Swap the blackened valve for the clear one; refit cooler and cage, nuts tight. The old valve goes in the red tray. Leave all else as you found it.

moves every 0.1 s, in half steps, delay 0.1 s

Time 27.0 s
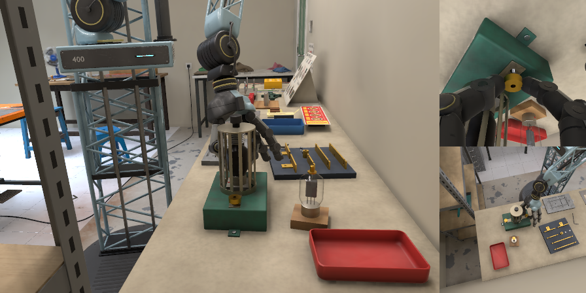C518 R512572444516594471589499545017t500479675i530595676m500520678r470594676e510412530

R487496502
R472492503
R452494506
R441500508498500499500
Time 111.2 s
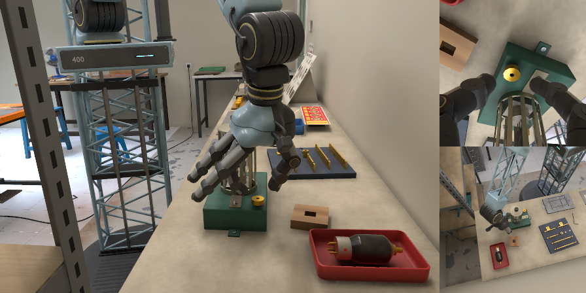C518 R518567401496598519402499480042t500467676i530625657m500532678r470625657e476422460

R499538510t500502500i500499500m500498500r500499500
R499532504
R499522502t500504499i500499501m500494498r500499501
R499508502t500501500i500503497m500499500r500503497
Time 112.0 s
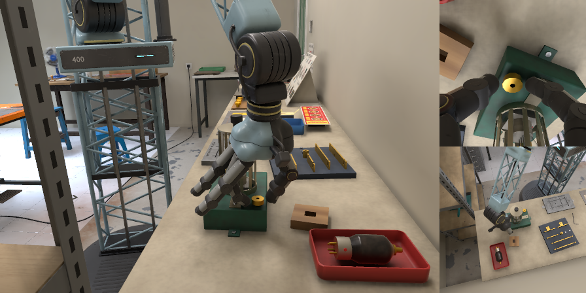C518 R518575403496598517402499480028t500472675i530619662m500524677r470618663e478425460

Rt500508498i500492506m500489497r500495504
Ri500492506r500496503
Rt500507499i500494504r500497502
Ri500496503m500491497r500497502
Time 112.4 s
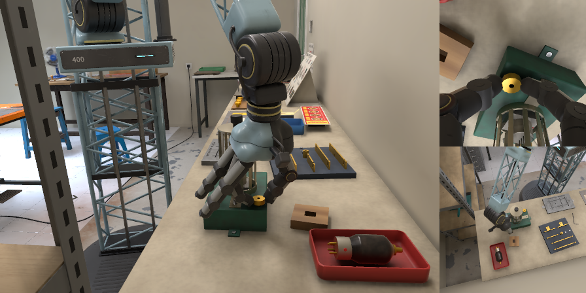C518 R518575403496598517402500480020t500476674i530611668m500519676r470611668e477425460

Rt500507498m500490497r500498501
Rt500508498i500497502r500498501
Ri500499501r500497502
R498498499m500489497r500496503
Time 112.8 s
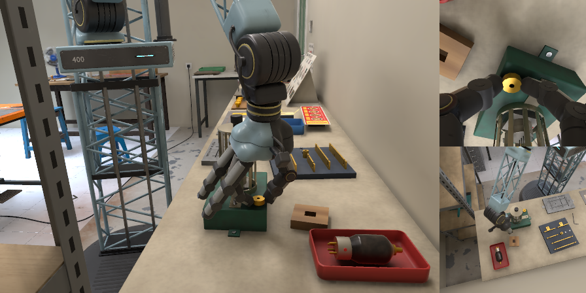C518 R518575403496598517402500480019t500476675i530607671m500519676r470607670e477425460

R496484501
R489470501r500499500
R468472502t500508498m500487496r500502498
R448486504
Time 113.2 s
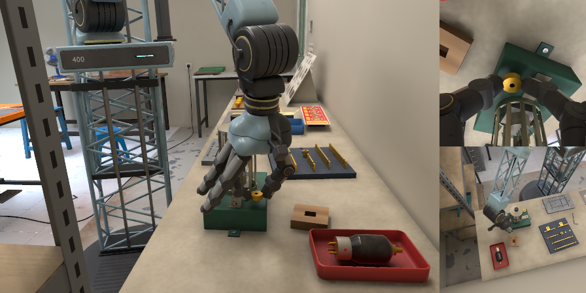C518 R515571403496598517402500480019t500477675i530606671m500519677r470602674e475421461

R446496506
R456498505
R478500503
hold
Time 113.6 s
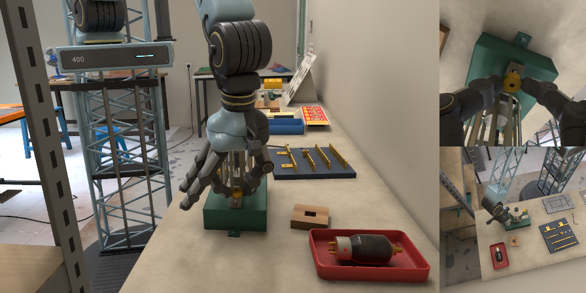C518 R506570404496598517402500480019t500477675i530606671m500519677r470601674e471416460

hold
hold
R498500499499500504500
R499502497498500506500
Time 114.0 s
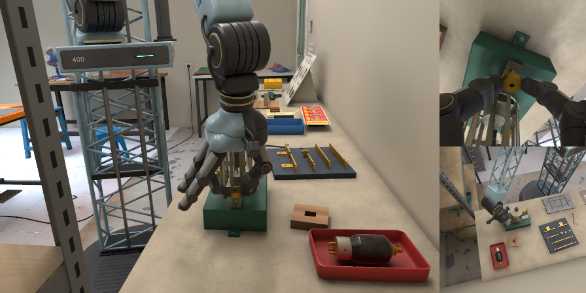C518 R506571404495598517402499480019t500477675i530606671m500519677r470601674e472417460

R501506498
R500508500499500502500
R498508499
R500506500
